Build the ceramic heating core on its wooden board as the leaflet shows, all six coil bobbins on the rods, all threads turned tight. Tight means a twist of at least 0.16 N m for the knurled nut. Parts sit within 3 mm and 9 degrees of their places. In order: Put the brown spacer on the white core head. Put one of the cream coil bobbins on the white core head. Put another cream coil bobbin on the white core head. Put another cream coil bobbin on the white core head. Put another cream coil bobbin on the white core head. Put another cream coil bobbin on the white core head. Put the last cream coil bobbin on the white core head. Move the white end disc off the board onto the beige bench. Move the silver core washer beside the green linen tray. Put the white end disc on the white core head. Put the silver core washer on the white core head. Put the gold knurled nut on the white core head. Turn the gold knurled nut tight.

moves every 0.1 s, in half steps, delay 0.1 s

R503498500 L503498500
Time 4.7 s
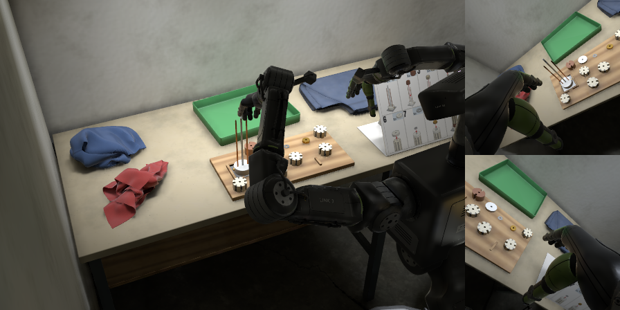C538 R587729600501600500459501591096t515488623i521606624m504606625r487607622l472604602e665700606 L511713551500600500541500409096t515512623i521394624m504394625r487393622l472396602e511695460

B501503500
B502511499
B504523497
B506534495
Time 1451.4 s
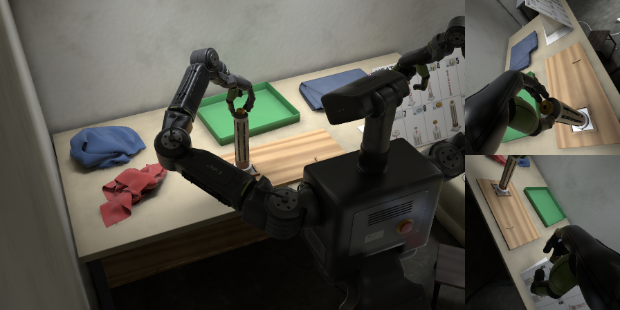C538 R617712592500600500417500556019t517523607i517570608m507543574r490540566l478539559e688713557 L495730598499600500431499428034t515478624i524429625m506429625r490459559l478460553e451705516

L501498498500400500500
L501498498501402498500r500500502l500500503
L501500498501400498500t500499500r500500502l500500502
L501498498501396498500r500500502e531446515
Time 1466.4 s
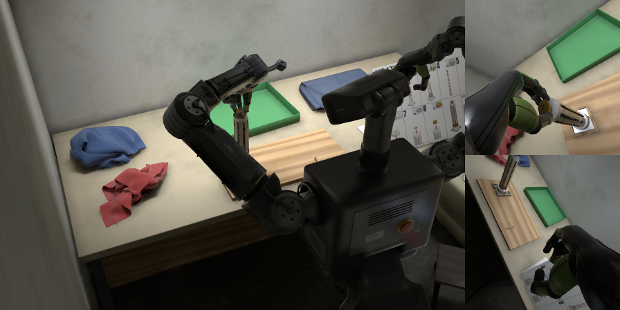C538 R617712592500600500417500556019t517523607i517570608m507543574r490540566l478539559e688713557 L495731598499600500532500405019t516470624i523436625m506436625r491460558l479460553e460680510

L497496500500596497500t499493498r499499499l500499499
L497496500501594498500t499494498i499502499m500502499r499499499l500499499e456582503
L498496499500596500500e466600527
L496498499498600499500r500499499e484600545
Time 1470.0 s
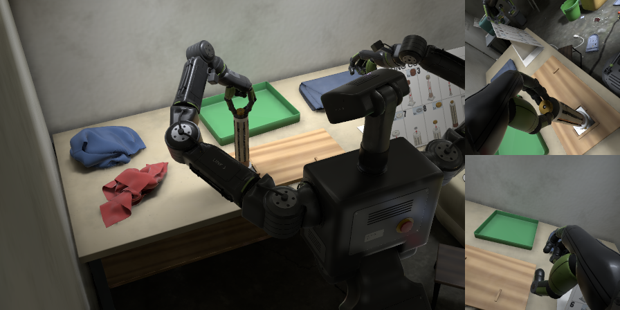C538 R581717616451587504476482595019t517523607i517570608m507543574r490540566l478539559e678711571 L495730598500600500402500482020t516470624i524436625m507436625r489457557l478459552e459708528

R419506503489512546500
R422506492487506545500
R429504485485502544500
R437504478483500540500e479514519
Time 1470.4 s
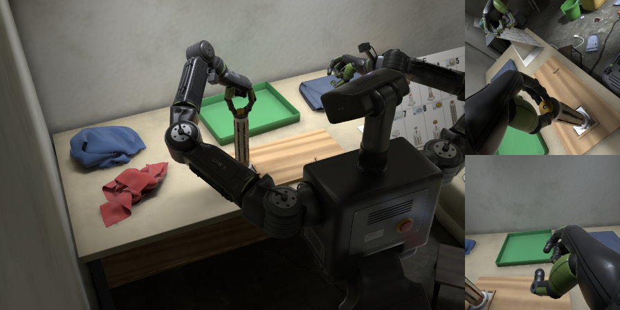C538 R562719618425566503491485598019t517523607i517570608m507543574r490540566l478539559e672714577 L495730598500600500402500482020t516470624i524436625m507436625r489457557l478459552e459708528

R444502474484496535500e481510516 Le502496501
R454502474486494529500e482512514
R463502476485494524500e485512514
R472504477487496518500e487512511 Lt500492498m499505498r500500499l500500499
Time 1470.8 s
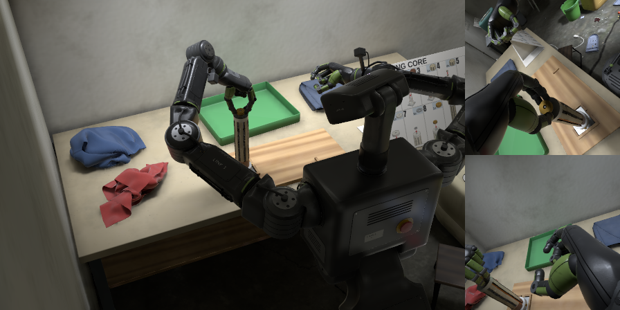C538 R549719613410544495491494599019t517523607i517570608m507543574r490540566l478539559e668717581 L495730598500600500402500482020t516470624i524436625m507436625r489457557l478459552e459707528

R480498483492496514500e491506506
R488502489
Lt500490498
R501498498500500500500 Lt500491498r500499499
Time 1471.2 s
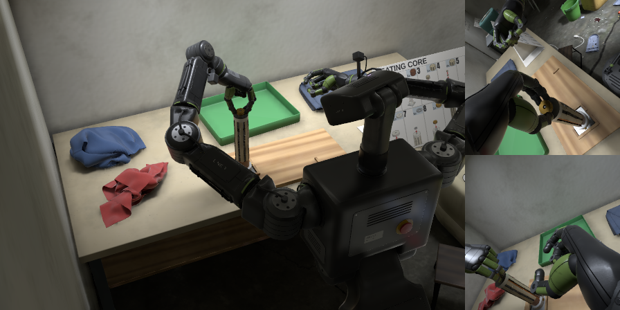C538 R545719610407534489489500599019t517523607i517570608m507543574r490540566l478539559e666719582 L495730598500600500402500482019t516470624i524436625m506436624r490458557l478459551e459708528

R501500498
Lt500492498m500504499
Lt500493498
hold
Lt500494498i500503500m500503499r500500501
R501498496 Lr500501501l501500501
hold
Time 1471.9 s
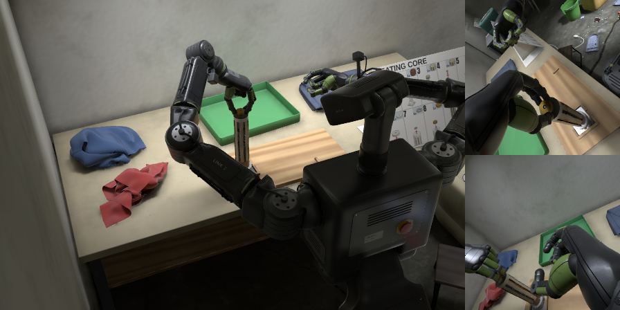C538 R545719610407534489489500599019t517523607i517570608m507543574r490540566l478539559e666719582 L495730598500600500402500482019t516470624i524435625m506436625r490457556l478459551e459708528

Lt500494499i499503499r500501501
hold
Lt500495499r500500501l500500501
Rt500500501i500501502m500500501
Rt501495508i500508510m499501512 Lr500500501
Rt502482516i501522516m498510532
Rt499471516i503530514m499538547
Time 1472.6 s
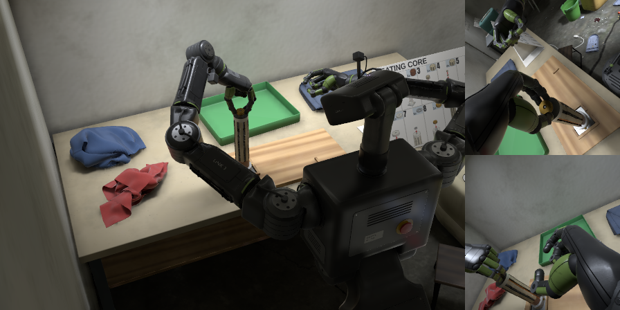C538 R545719609407534489489500599020t517523609i517572612m506543576r490540566l478539559e666719582 L495730598500600500402500482020t516470624i524436625m506436625r490458558l478459553e459708528

Rt500471509i506526506m500559539
Rt498481501i506513500m501546520
Rt498491498i504504499m502527502
Rm501512499
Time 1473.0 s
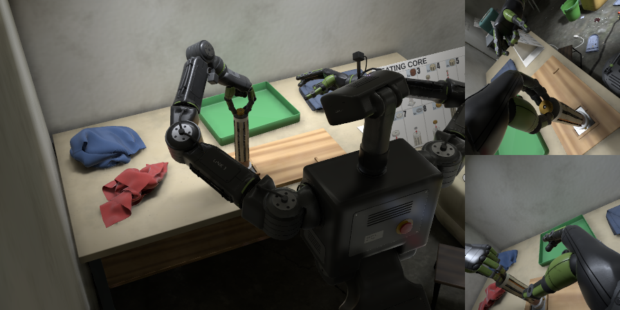C538 R545719609407534489489500599096t517490624i523604625m505597626r490540566l478539559e666719582 L495730598500600500402500482020t516470624i524436625m506436625r490458559l478459553e460708528

hold
hold
Li500502500l501501501
hold
hold
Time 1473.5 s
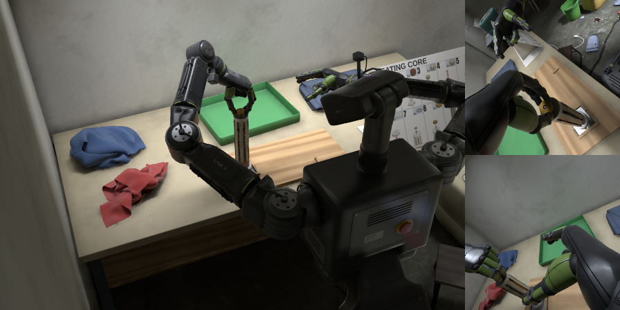C538 R545719609407534489489500599096t515488623i524605625m506606625r490540566l478539559e666719582 L495730598500600500402500482020t516470624i524435626m506436625r490458559l479460554e460708528

R489508495t500510502i500495501m500490500 Lt500497500i500501500m500501500
R475524489i500495501 L498496499500496500500t500501500i500500499m500501500l500499499
R456542485i500496500m500495500 L498496499500478500500t500502500i500498500m500498500
R444556481t500503500m500497500 L500496497502454501500t500504500i500496500m500496500e472494464
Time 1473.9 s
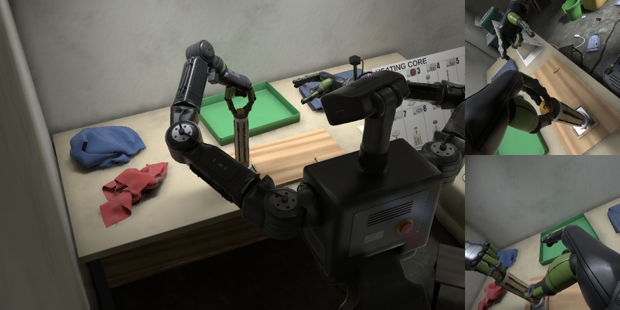C538 R541723608407535489489500599086t515496625i523597627m506598625r490540566l478539559e664720584 L495730598500600500402500478021t516471625i524435625m506436625r490458559l478459553e459708528

R435566477 L500496497502426501500t500506500i499494500m500493500r500501502l500500502
R432568475t500499500i501507498m500499500 L500498497500404500500r500500503
R432566478t500508501i500503499m500496500r500500499l501501499 L500498497501398498500t499503500r500499504l500502505e469472440
R434562479t500501500i501504498m500499500r499500500l501500500 L501498498501400498500m501499500r500499503
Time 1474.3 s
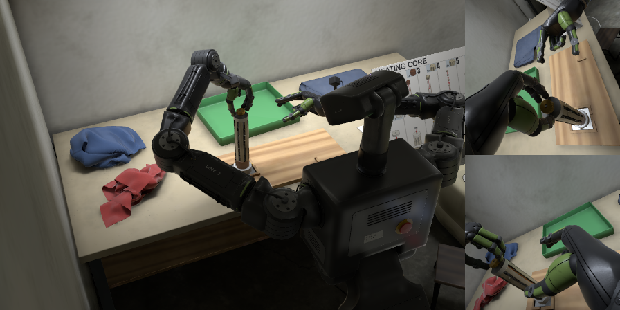C538 R527738604407535489488500599085t515497625i523597627m506596625r490540566l478539559e651730591 L494730598499600499431499428033t516477625i523429625m506429625r490458561l478459555e452706518

R435556480i500502499e429548512 L504498498501402498500r500500502
R436550483499500502500t500496499i501504498m500502500e430542508 L504500498500402500500r500500502l501500502
R443534486i500504498m500501500e436532506 L503496500502400501500i500501500r500501501
R457518488i500504498r501500500e450520503 L503498500500396500500r500501501
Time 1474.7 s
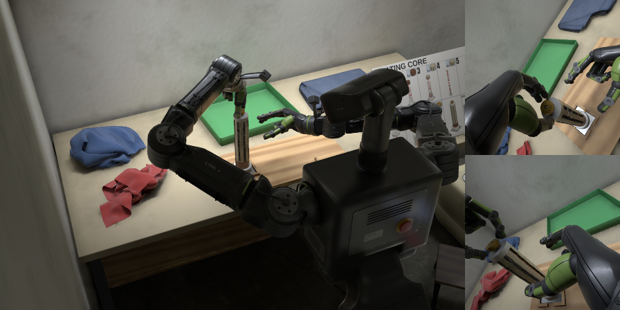C538 R511751600407534489488500599083t515498624i523595627m506596625r489540566l479539559e632742594 L494730598500600500506500400034t515477625i523429625m507429625r490458564l479461559e452694511

R473508493i500504498e469510502 L504496498501392498500r500501501
R490500497t500506501i500506499m500497500 L504496498502392501500
Rt500515501i500502500m500493500r500500497l500501498 L503498500499392502500r500501501
Rt500499500i501503498m500501500r499500500l500501500 L503498500498392499500
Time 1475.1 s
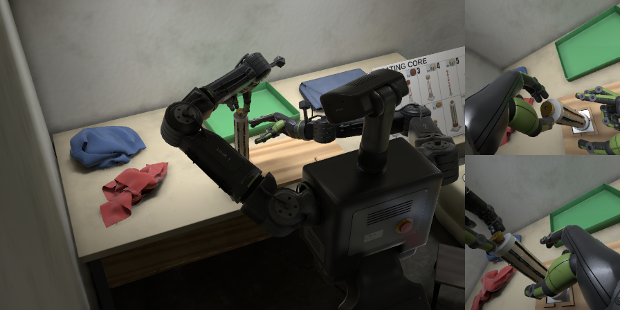C538 R507752599407534489488500599081t515500625i523598627m506594625r491540566l479539559e628743594 L494730598500600501568500427033t515477625i523429625m507429625r490459565l479461559e460687518

Ri500500499m500503500l500500501 L504498498498404499500e574472554
Ri500502499 L505500496499428502500e570464534
Ri500504498 L504496495499456502500
Le521490508
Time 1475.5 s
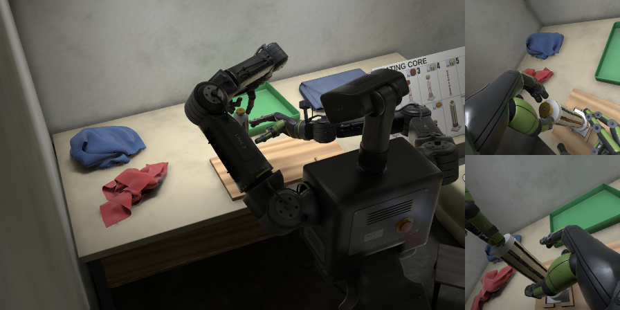C538 R507752599407534489488500599082t515498625i523595627m506596625r490540566l479539560e628743594 L495730598499600500599501483033t515477625i523429625m507429625r490460566l479461559e477679529

Rt500501500i501507498m500499500 L500498497498496499500
Rt500510501i500504499m500495500r500500498l500500498
Rt501519501i500499500m500490500r500500497l501500497 L501500498500500500500
R494498498t500504500i500502499m500495500r501500500l501500500 L502502497
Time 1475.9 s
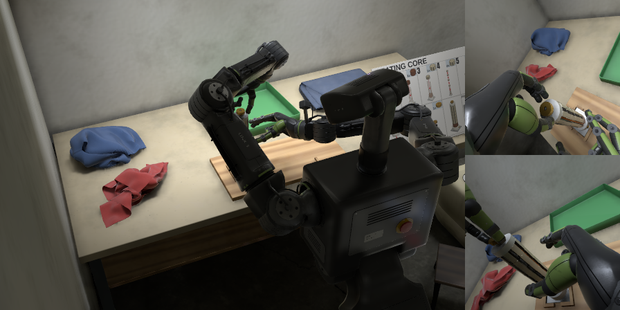C538 R507752599407534489488500599073t515506625i523596627m506591625r490540565l479539558e628743594 L494730598500600500599500485033t515477625i523429625m507429625r490460566l479461559e478679529

R485498497t500499499i501503498m500495500r500500501l500500501 L504504495e504496498
R474498496t499498499i501506498m500495500 L502504497e506492499
R466498495t500501499i501506498
R466498495t500503500i500505498m500495500
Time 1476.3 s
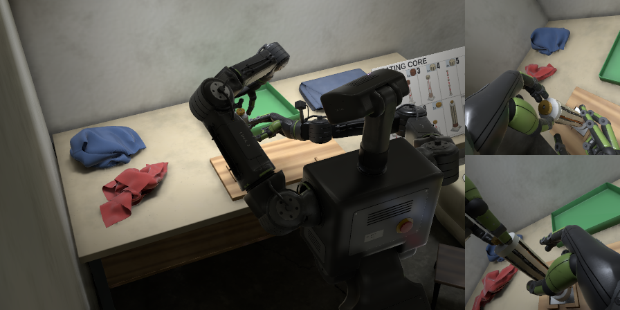C538 R502752599407534489488500599067t515508624i523595627m506584625r490540566l478539559e623744594 L495731598500600500599500485033t515477625i523429625m507429625r490460566l479461559e479677529

R471498496t500504500i500508498m500495500
R481496499t500505500i500509498m500495500
R494496498m500495500
Rt500504500m500495500
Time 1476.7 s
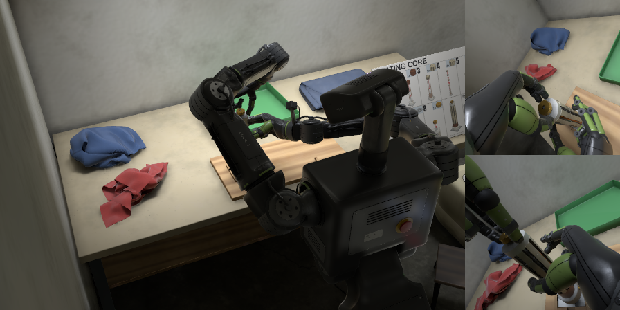C538 R497752599407534489488500599063t515512624i523601626m506579625r490540566l478539559e618744594 L495731598500600500599500485033t515477625i523429625m507429625r490460566l479461559e479677529

Rt500503500m500495500
Rt500503500m500495500
Rt500503500m500500499
Rt500503500 L500498497
